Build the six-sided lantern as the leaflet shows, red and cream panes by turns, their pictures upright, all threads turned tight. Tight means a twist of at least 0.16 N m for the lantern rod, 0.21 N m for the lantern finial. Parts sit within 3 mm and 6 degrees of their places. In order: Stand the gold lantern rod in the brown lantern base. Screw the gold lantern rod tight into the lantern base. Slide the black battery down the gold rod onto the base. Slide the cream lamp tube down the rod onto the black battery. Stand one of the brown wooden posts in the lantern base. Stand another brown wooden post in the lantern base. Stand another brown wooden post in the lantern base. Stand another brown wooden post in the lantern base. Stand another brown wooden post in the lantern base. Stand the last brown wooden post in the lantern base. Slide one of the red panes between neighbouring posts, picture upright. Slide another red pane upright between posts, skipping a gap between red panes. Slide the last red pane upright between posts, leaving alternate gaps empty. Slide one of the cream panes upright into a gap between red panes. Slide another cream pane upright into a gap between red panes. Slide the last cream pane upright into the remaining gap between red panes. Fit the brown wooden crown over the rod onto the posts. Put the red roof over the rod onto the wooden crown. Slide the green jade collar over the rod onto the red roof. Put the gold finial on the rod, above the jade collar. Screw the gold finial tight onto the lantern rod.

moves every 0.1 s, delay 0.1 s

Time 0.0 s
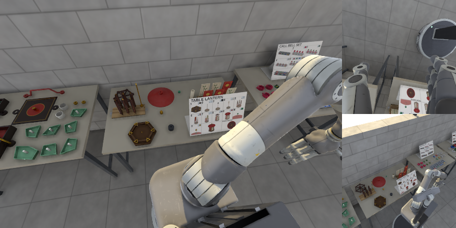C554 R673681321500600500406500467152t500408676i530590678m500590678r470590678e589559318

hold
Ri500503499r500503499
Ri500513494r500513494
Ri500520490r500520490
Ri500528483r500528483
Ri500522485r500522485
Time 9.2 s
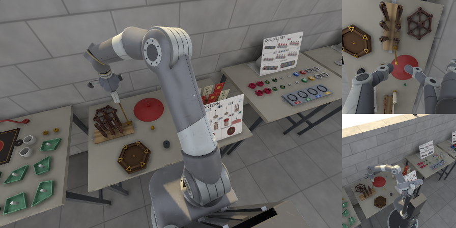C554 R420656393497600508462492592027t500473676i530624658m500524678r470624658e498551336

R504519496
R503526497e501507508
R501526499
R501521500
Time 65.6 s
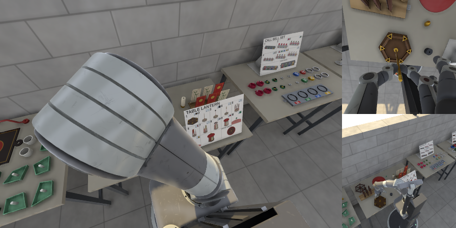C554 R440668328509600502595491531001t500486676i530596676m500511678r470598676e485534272

R500499501500554500500
R500500501501554500500
R501500500501553500500
R501499500500551500500
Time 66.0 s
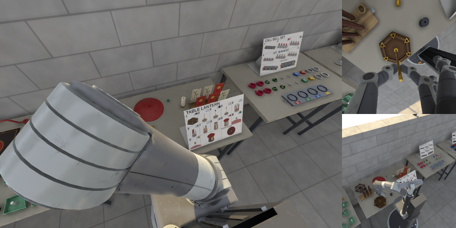C554 R440668329507600496586491450001t500486675i530596676m500511678r470598676e478538267

R501499501499544500500
R500500500500535500500t500514494i500499501m500478489r500500499
R500500500500523500500t500505498i500499500m500492497r500500499
R500499500500513500500t500499500i500500499m500501500r500501500
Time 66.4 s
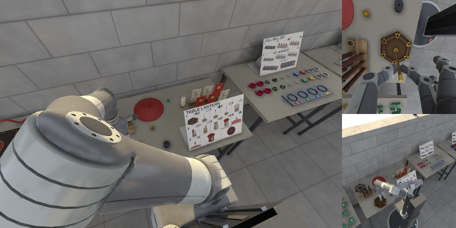C554 R440668329503600492535491407001t500486675i530596676m500511678r470598676e473542262

R500500500500506500500t500498500i500501500m500502500r500501500
R500500500t500497500i500501500m500503500
Rt500496500m500503500
Rt500491500i500513493m500508500r500513493
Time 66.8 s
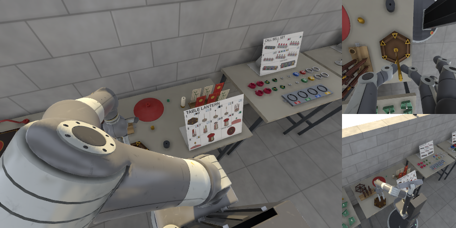C554 R440668329502600491523491403007t500484676i530597675m500514679r470598675e472543261

Rt500494500i500517490m500507499r500519488
Ri500520488m500505499r500518488
Ri500516489r500509493
R500500500500493500500i500511491r500507495
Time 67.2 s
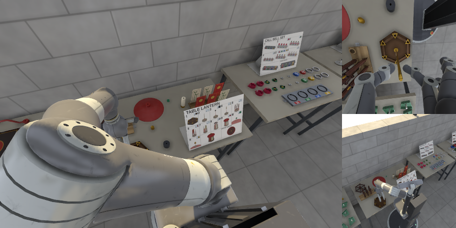C554 R440668329502600491523491403020t500477676i530612667m500521678r470613667e472543261

R500500500500480500500i500506494r500506495
R500500500500466500500i500504496r500506494
R500500500500454500500i500503497
R500499500500448500500i500503497r500504496
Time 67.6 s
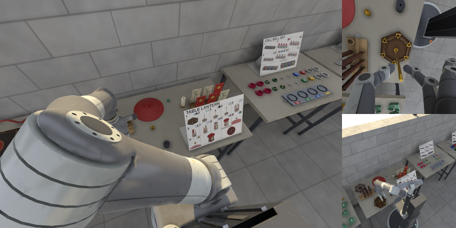C554 R440668329504600492551491414021t500477676i530619662m500521678r470621660e474541264

R500499499500446500500r500503497
R500500499500446500500i500503497r500503497
R500500499500446500500i500503497
R500500499500445500500r500503497
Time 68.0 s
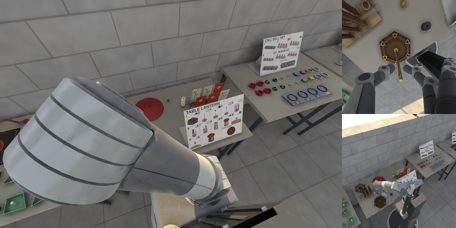C554 R440668329509600498598491480021t500477676i530617663m500521678r470619662e481537270

R501500499500446500500i500505496r500506494
R501499500500446500500
R500499500500446501500i500505496
R500500499500446500500i500505496
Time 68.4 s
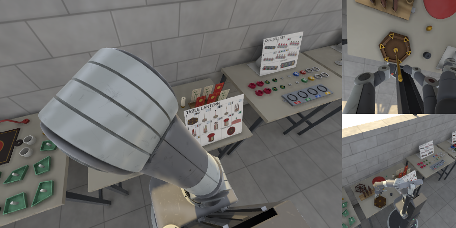C554 R440668329507600505579491561021t500477676i530619662m500521678r470618663e488533275

R501500500500448500500i500504496
R501500500500450500500
R501499500500451500500i500504496
R501500500500452500500
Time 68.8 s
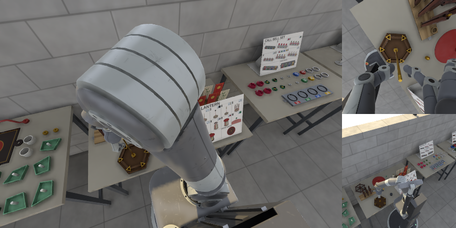C554 R440668329501600509509491599021t500477676i530621660m500521678r470619662e495530279

R501500500500454500500e508498505
R501500500499456500500
R500499500499458500500
R501499501500458500500
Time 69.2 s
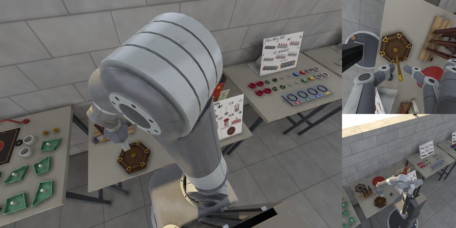C554 R440668328495600507440491580021t500477676i530621660m500521678r470619662e499529283

R501500501500458500500i500505496
R500500500500458500500
R500500501500459500500i500503497
R500500501500459500500
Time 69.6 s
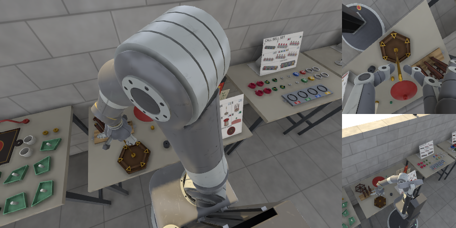C554 R440668328492600503404491527021t500477676i530624657m500521678r470619662e501528286

R500500501500458500500
R500500501500458500500
R500500500499457500500
R500500500500456500500
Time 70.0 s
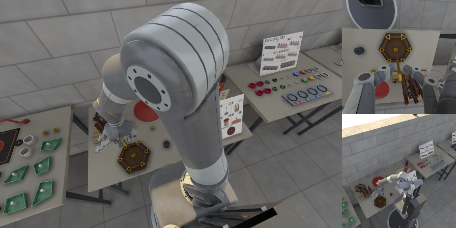C554 R440668329492600498408491463021t500477676i530625657m500521678r470619662e502529289

R500500501500455500500e495503505
R500500501500453500500
R499500500500452500500t500504500m500496500
R500500500500451499500t500505500
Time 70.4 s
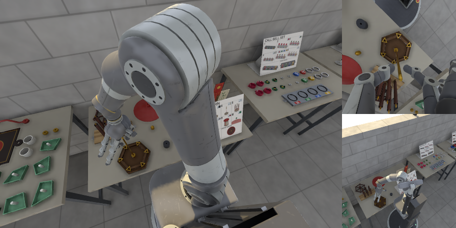C554 R440668329495600493454491411021t500477676i530625657m500521678r470619662e500530293

R500500500500450500500t500505500m500496500
R499500500500458500500t500505500m500495500
R500500500500469500500t500505500
R500500500500483500500t500505500m500495500
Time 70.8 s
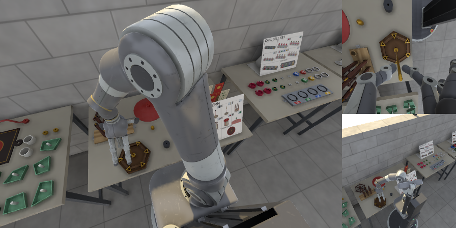C554 R440668329502600492525491403011t500482676i530625657m500517678r470619662e499531296

Rt500505500m500495500
Rt500500499m500495500
Rt500504498i500499501m500495498
R500500500500502500500t500511495i500494505m500485493r500503498
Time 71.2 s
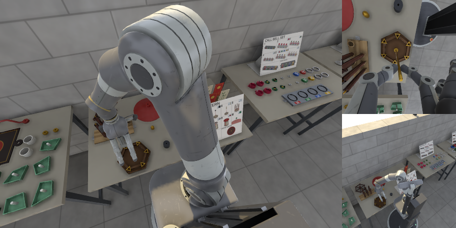C554 R440668329503600492539491408005t500485676i530625657m500513679r470619662e499531297

R500500500500513500500t500518492i500493506m500476487r500499501
R500500500500526500500t500519491i500493506m500474486r500495504
R500499500500538500500t500519491i500492506m500473486r500491506
R500499500500547500500i500492506r500492506
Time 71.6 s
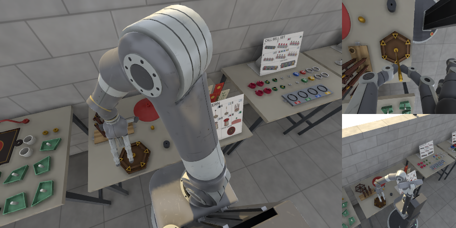C554 R440668329502600491519491402001t500487675i530619662m500511677r470618663e499531296

R501499500500550500500i500492506r500493505
R500499500500549500500i500492505r500492505e502497489
R500499500500548500500i500492505r500494503
R500499499500546500500i500492505r500496502
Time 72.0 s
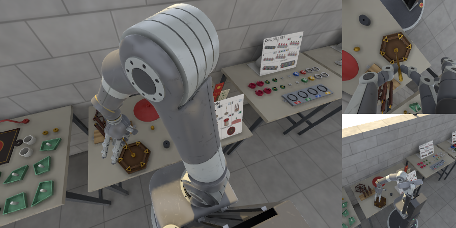C554 R440668329496600492448491415001t500487675i530610669m500512677r470608670e500530293

R500499500500545500500i500492505r500495502
R500499500501543500500i500494503r500493503
R500499500501542500500
R500499500500542500500r500494503
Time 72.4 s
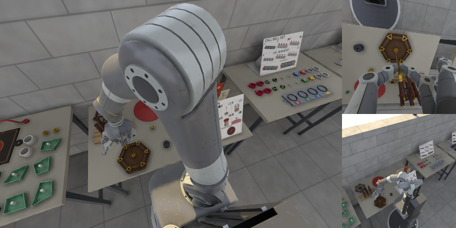C554 R440668329492600498405492469001t500487675i530600674m500512677r470601673e501529289

R499499500500542500500i500497501
R499499500500541500500
R499499500500541500500t500518492i500496501
R499499500500542500500e495500490
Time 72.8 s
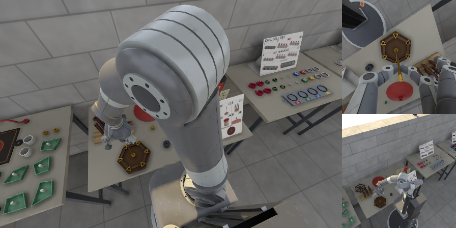C554 R440668329492600503406492533001t500487675i530597675m500511677r470595676e501529286

R499499500500542500500
R500500500500542500500
R500500500501543500500
R499499500501544500500
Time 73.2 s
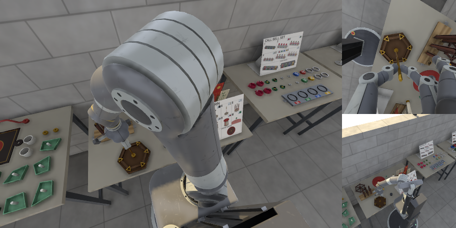C554 R440668328496600507445492583001t500487675i530594676m500511677r470595676e499529282

R499499501500546500500
R500500501500548500500
R500500501500550500500e485505489
R500500501500552500500
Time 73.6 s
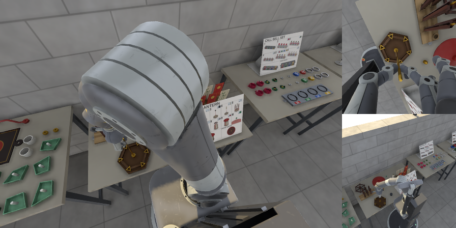C554 R440668328501600508513491599001t500486676i530594676m500511677r470595676e494530279

R500500501500553500500
R500500501500553500500
R500500501500553500500
R500499501500554500500
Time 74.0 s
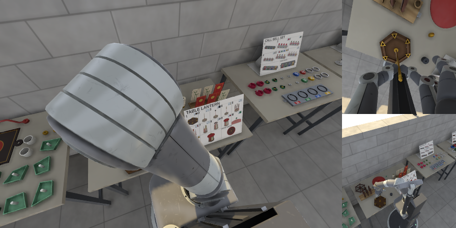C554 R440669329507600505581492558001t500487675i530594676m500511677r470595676e487533274

R500499501500554500500
R501500501500553500500e483510486
R501500500500553500500
R501500500500554500500
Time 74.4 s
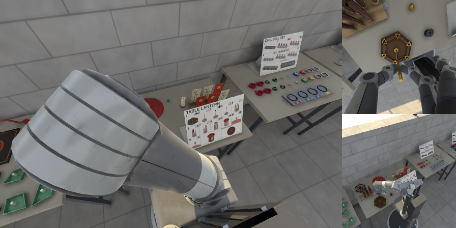C554 R440669329508600498597492478001t500487675i530594676m500511678r470595676e480537269

R501500501500553500500
R501500500500547500500
R500500500500538500500t500517492m500474487
R500499500499528500500t500508497m500487495
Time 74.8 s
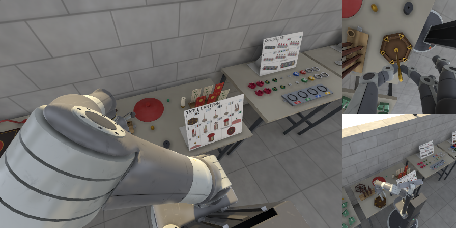C554 R440669329504600493552492415001t500487675i530594676m500511678r470595676e474541263

R500499500499517500500t500499500m500500501
R500500500500508500500t500498500m500501500e494506493
Rt500497499m500502499
R501500499500500500500t500497500m500503499
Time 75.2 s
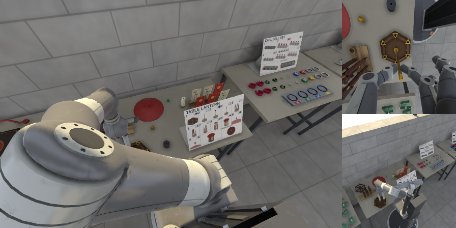C554 R440668329501600491524491403005t500485676i530594676m500514679r470595676e471544259

R501500500t500493500i500510495m500507500r500510495
Rt500493500i500516491r500518490
Ri500522488r500519489
Ri500516490r500516489
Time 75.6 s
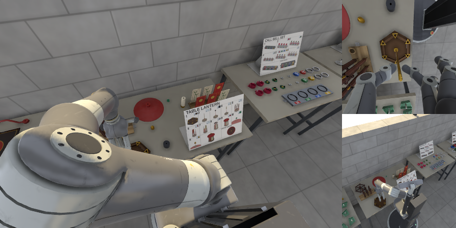C554 R440668329501600491524491403016t500479676i530602672m500519678r470603672e471544259

R501501501500497502500t500499500i500512491r500513490
R501504501499493505500i500508493r500510492
R501507501497488508500i500507494
R502509501495483511500
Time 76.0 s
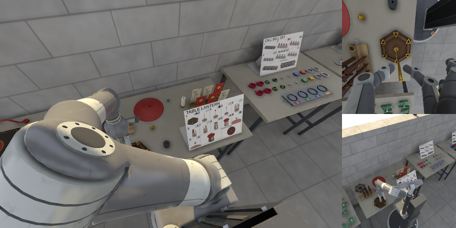C554 R440669329498600491529492405020t500477676i530620661m500521678r470622660e472543261

R502510502493480512500i500502498r500501499
R502510502493479512500
R501510502492480512500
R501511502490480511500i500501500
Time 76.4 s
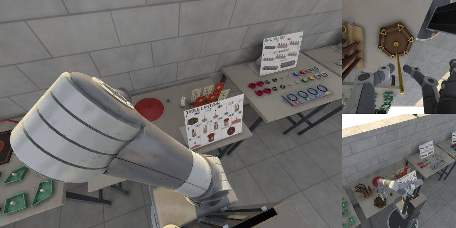C554 R440674329486597479557490419020t500477676i530624657m500521678r470624657e475540276

R501511503489479510500
R500512503489479509500
R500513502491477506500
R499515501495474503500
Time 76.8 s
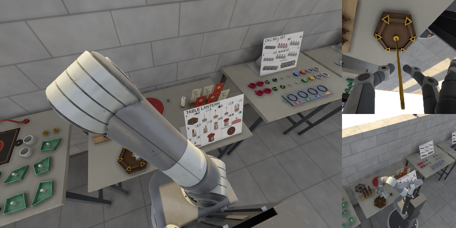C554 R440679329482589459581490443020t500477676i530625656m500521678r470625657e471545293

R498517500498472501500
R497517499499471500500
R498517500500470499500
R498517500501471499500
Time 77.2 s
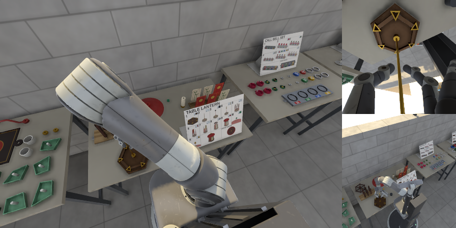C554 R440686330500587450598490483020t500477676i530625657m500521678r470625657e463554301

R497516499501471499500
R498516499500471500500m500499500
R498517499500471500500t500502500m500496499
R498518499501471499500t500508497i500497502m500487495r500495504
